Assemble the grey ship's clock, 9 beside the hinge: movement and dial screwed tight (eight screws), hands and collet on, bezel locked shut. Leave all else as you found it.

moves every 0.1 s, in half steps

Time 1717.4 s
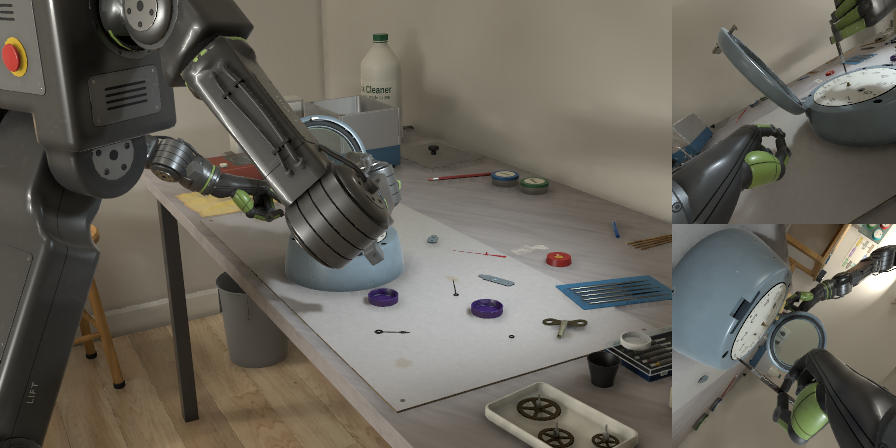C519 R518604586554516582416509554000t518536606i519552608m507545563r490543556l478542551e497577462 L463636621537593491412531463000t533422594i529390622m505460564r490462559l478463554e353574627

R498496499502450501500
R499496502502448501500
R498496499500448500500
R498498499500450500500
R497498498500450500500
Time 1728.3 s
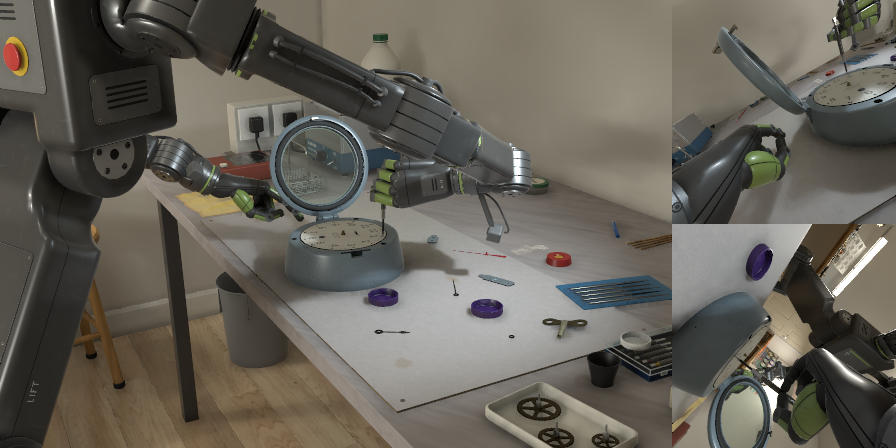C519 R515604584439507579421510439000t518536606i519552608m507545563r490543556l478542551e521561511 L463636621537593491412531463000t533422594i529390622m505460564r490462559l478463554e353574627

hold
hold
hold
hold
hold
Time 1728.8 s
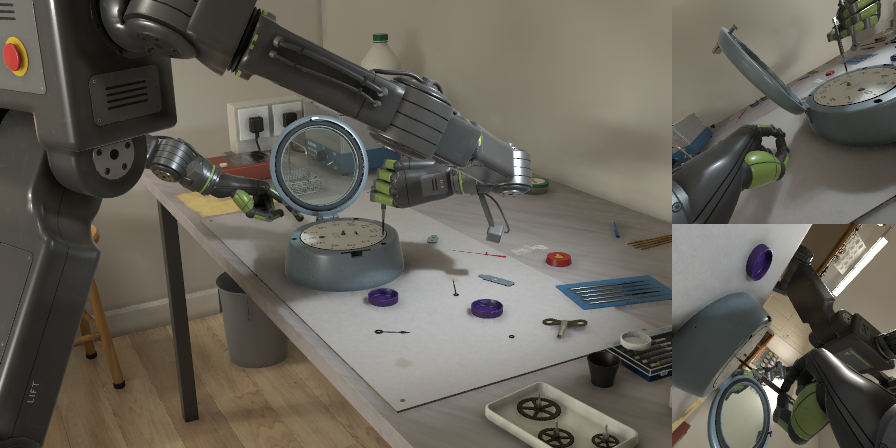C519 R515604584439507579421510439000t518536606i519552608m507545563r490543556l478542551e521561511 L463636621537593491412531463000t533422594i529390622m505460564r490462559l478463554e353574627

R497498501500498500500
R497498501500496500500
hold
hold
R496500499
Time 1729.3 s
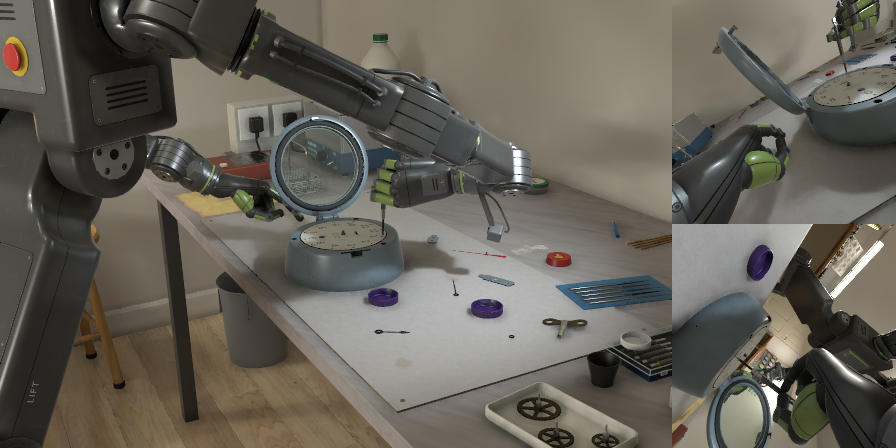C519 R515604584438507578423510438000t518536606i519552608m507545563r490543556l478542551e521561513 L463636621537593491412531463000t533422594i529390622m505460564r490462559l478463554e353574627

hold
hold
R498498499
hold
hold
hold
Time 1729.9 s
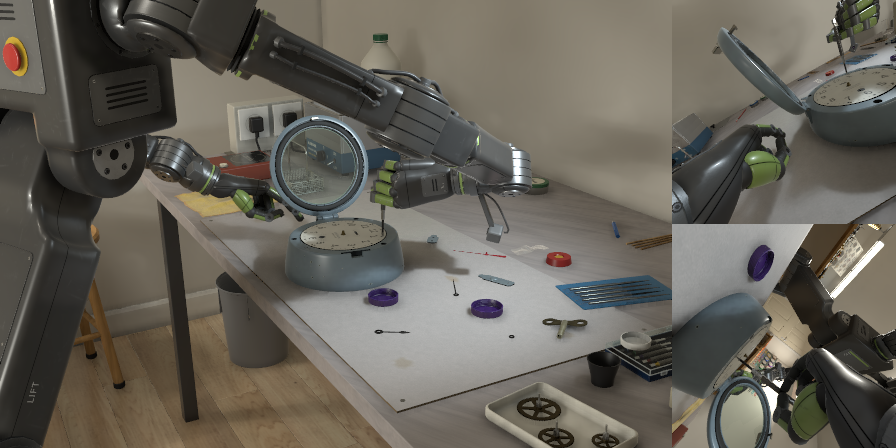C519 R515604584438507578423510438000t518536606i519552608m507545563r490543556l478542551e521561513 L463636621537593491412531463000t533422594i529390622m505460564r490462559l478463554e353574627

hold
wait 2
Re503492507
hold
Re505490511
R498498499501494498500
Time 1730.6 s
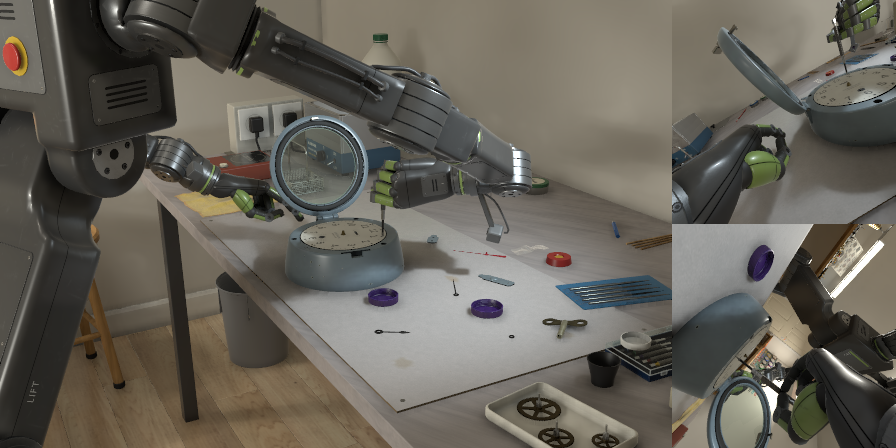C519 R515604584438507578423510437000t518536606i519552608m507545563r490543556l478542551e522560514 L463636621537593491412531463000t533422594i529390622m505460564r490462559l478463554e353574626

R498498499501488498500
R497498501500488500500
R497498501500488500500e491496547
R494498498500488500500e495484547
R495496497501490498500e498474542
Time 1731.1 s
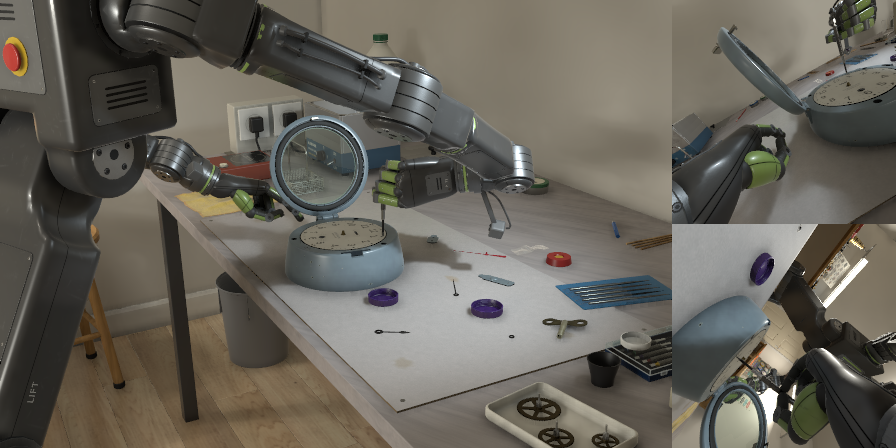C519 R514604584430507571430510429000t518536606i519552608m507545563r490543556l478542551e520558524 L463636621537593491412531463000t533422594i529390622m505460564r490462559l478463554e353574627

R502496497499496497500e501476532
R502496497e499488516
R499496497e499498504
hold
hold
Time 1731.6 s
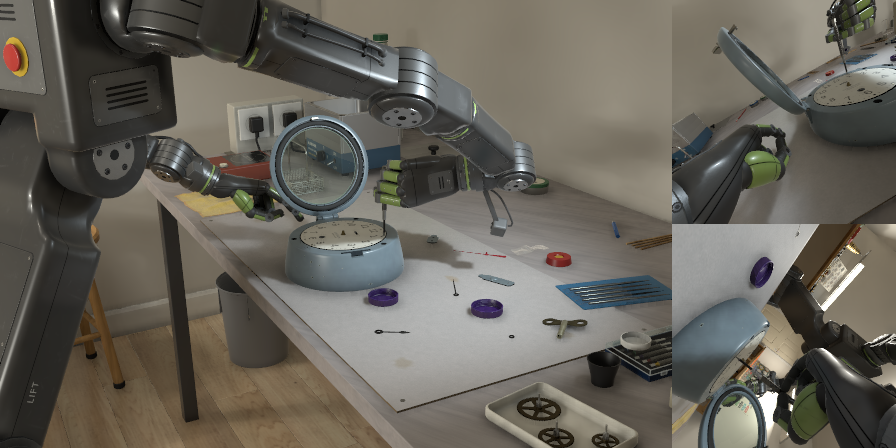C519 R515604584429507570431511428000t518536606i519552608m507545563r490543556l478542551e520554527 L463636621537593491412531463000t533422594i529390622m505460564r490462559l478463554e353574627

hold
hold
hold
Rt500512495
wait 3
R496496499
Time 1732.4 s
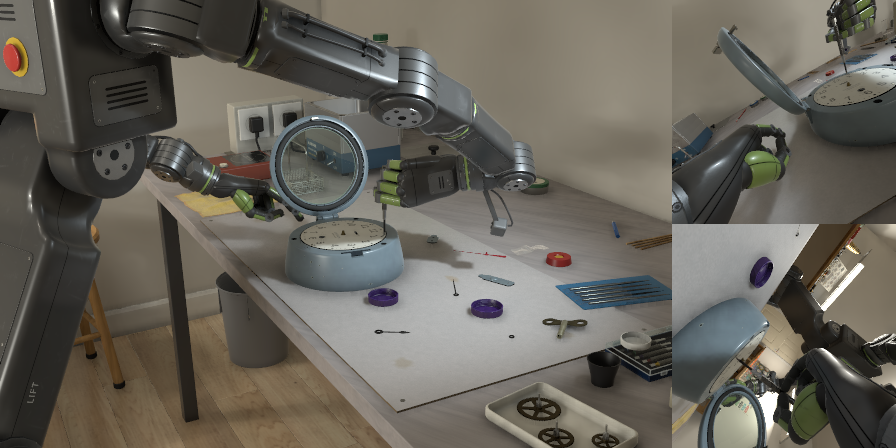C519 R515604584429507570431511428000t518536606i519552608m507545563r490543556l478542551e520554527 L463636621537593491412531463000t533422594i529390622m505460564r490462559l478463554e353574627

R494498501501502503500
hold
R494498498500502500500
R497498498
hold
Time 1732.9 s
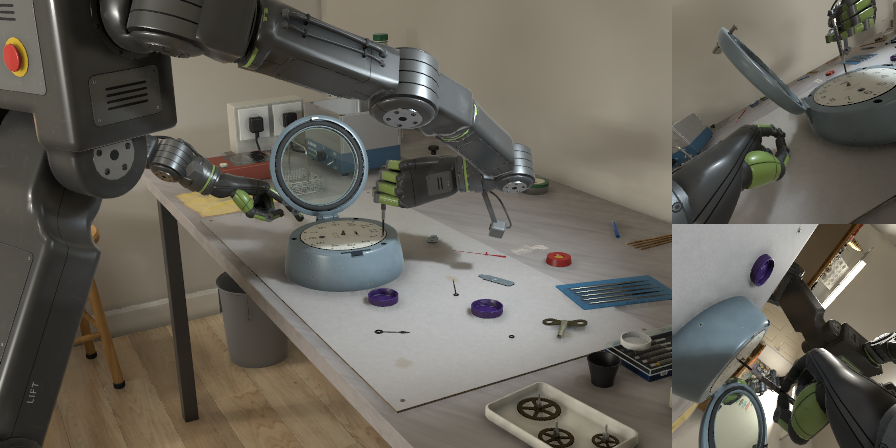C519 R515604584429507571430510429000t518536606i519552608m507545563r490543556l478542551e521554526 L463636621537593491412531463000t533422594i529390622m505460564r490462559l478463554e353574627

hold
R496498499
hold
hold
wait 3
R497496498
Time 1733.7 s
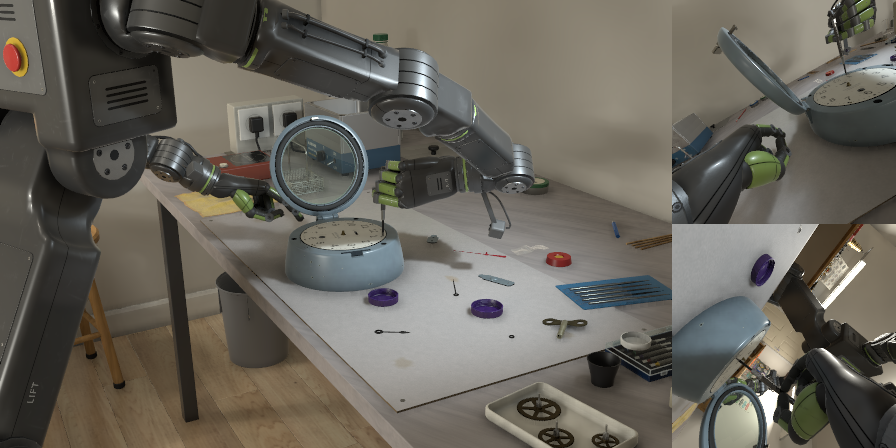C519 R514605584429507571430510429000t518536606i519552608m507545563r490543556l478542551e520554526 L463636621537593491412531463000t533422594i529390622m505460564r490462559l478463554e353574627

R497494498
R498492496
R498494496
R498496496
hold
R497498498
hold
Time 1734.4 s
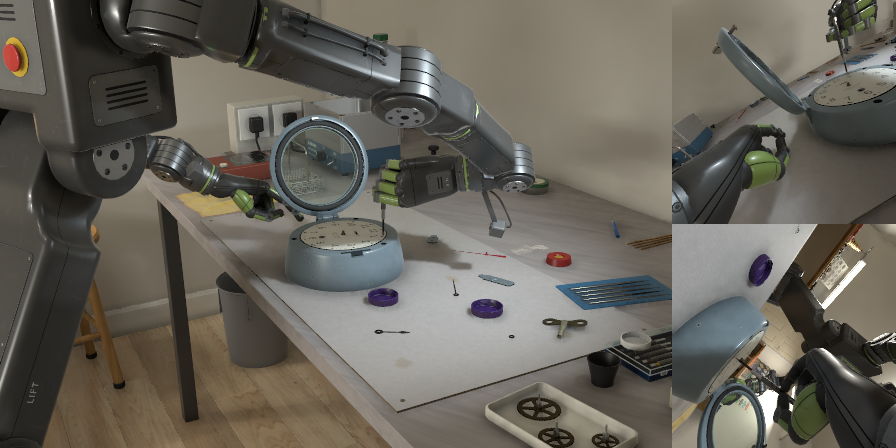C519 R514604583429507571430510429000t518536606i519552608m507545563r490543556l478542551e521554525 L463636621537593491412531463000t533422594i529390622m505460564r490462559l478463554e353574627

R497498498
hold
R497498498
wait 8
R498498499
hold
R496498499
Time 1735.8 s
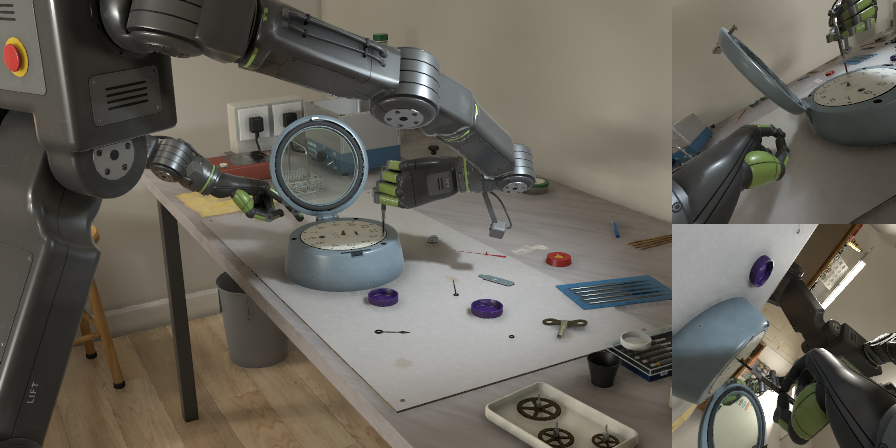C519 R514604583429507571430510429000t518536606i519552608m507545563r490543556l478542551e521554526 L463636621537593491412531463000t533422594i529390622m505460564r490462559l478463554e353574627

R496498499
hold
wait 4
R498498499
hold
hold
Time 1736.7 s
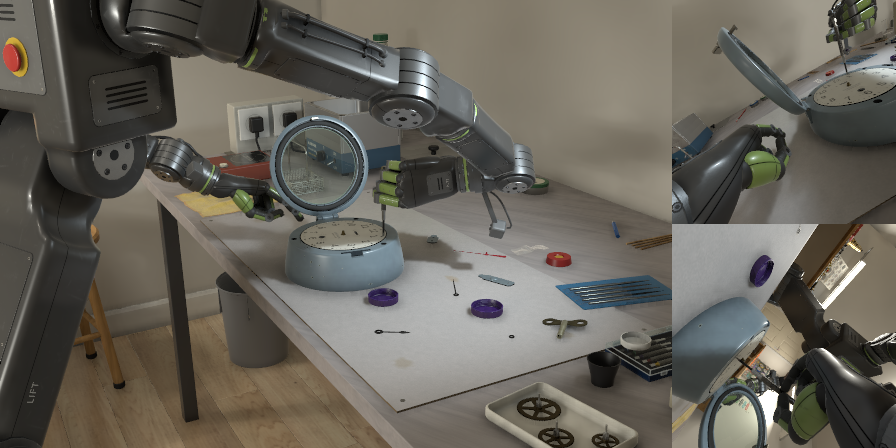C519 R514604584429507571430510429000t517536606i519552608m507545563r490543556l478542551e521554526 L463636621537593491412531463000t533422594i529390622m505460564r490462559l478463554e353574627

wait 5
R497498501
hold
hold
R497500498
hold
hold
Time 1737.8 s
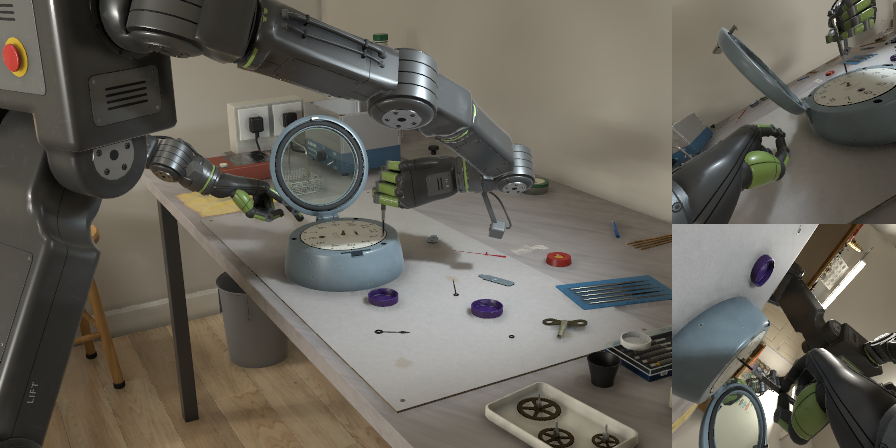C519 R514605584429507571430510429000t517536606i519552608m507545563r490543556l478542551e520555526 L463636621537593491412531463000t533422594i529390622m505460564r490462559l478463554e353574627

hold
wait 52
R498502499
R497502498500504500500
R495502497500508500500
R498504496500510500500
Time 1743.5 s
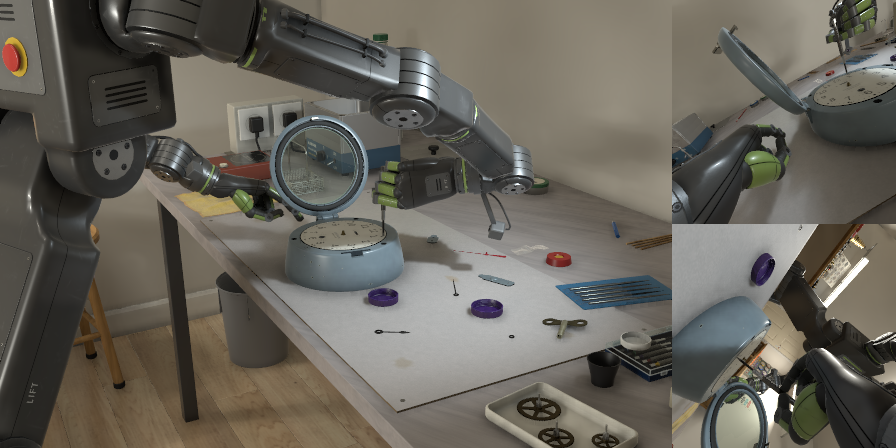C519 R514605584431507573428510431000t517536606i519552608m507545563r490543556l478542551e521554524 L463636621537593491412531463000t533422594i529390622m505460564r490462559l478463554e353574627

R498504496500510500500
R497502498500508500500
R497502498t503512495
hold
hold
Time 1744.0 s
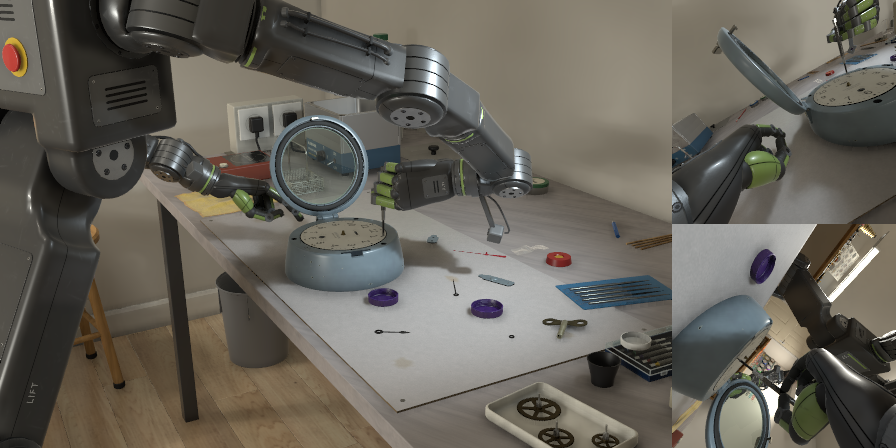C519 R514605584435506576425510435000t516536606i519552608m507545563r490543556l478542551e523553520 L463636621537593491412531463000t533422594i529390622m505460564r490462559l478463554e353574627

hold
R497502498500512500500
R495504497500524500500e519482453
R497504493500528500500
R497502493498528499500
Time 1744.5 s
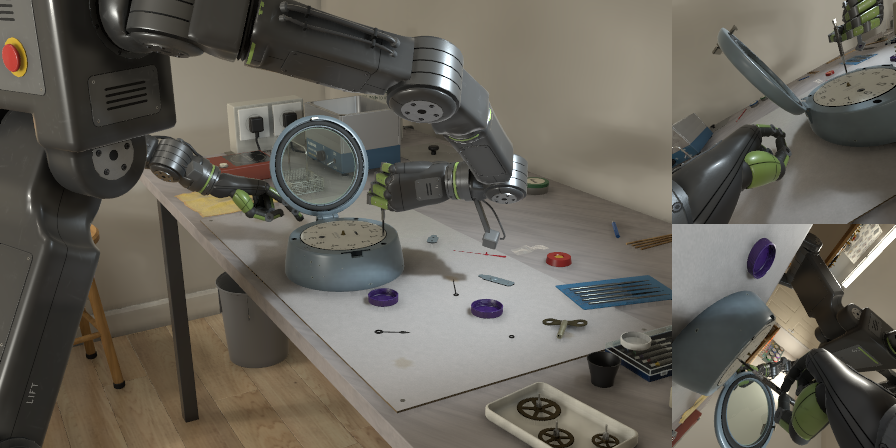C519 R514605584449506586415511448000t516536607i519552608m507545563r490543556l478542551e526549512 L463635621537593491412531463000t533422594i529390622m505460564r490462559l478463554e353574627

R496502495498528499500
R495504497500528500500
R495504497500528500500
R495504497500526500500
R497502498500518500500t504513494
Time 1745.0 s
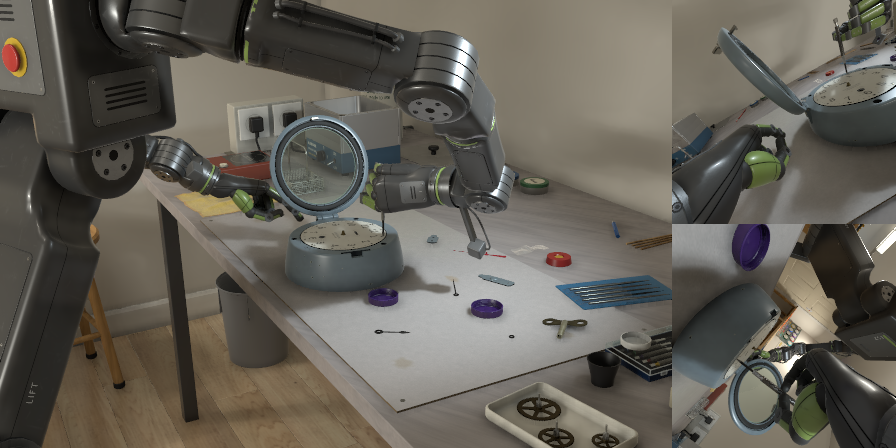C519 R515605584471507595405511470000t516536607i519552608m507545563r490543556l478542551e528546498 L463636621537593491412531463000t533422594i529390622m505460564r490462559l478463554e353574627

hold
hold
hold
hold
hold
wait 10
